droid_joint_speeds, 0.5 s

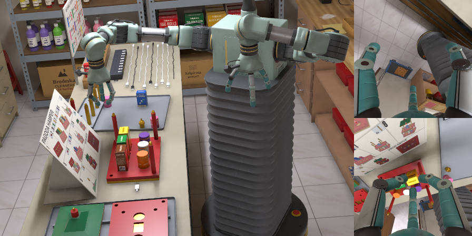R joints 110 58 -98 83 -124 123 3, 513 -428 233, 0 0 -100, -93 37 0, 28, tips 0 -22 147, 19 11 147, -19 11 147. L joints 116 37 -85 107 -110 130 -63, 422 162 329, 0 0 -100, 0 -100 0, 142, tips 0 82 147, 71 -41 147, -71 -41 147. Torso joints 369. Base. Camera 1888 768 1124, -74 -46 -49, -49 87 -8

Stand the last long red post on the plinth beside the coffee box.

[0.12, 0.36, -0.20, -0.37, -0.11, -0.02, -0.73, 0.80, 0.000, 0.000, 0.000, 0.000, 0.000, 0.000, 0.000, 0.000, 0.000, 0.00, 0.00, 0.00, 0.00, 0.00, 0.00, 0.00, 0.00, 0.000, 0.000, 0.000, 0.000, 0.000, 0.000, 0.000, 0.000, 0.000, 0.000, 0.000, 0.000, 0.000]
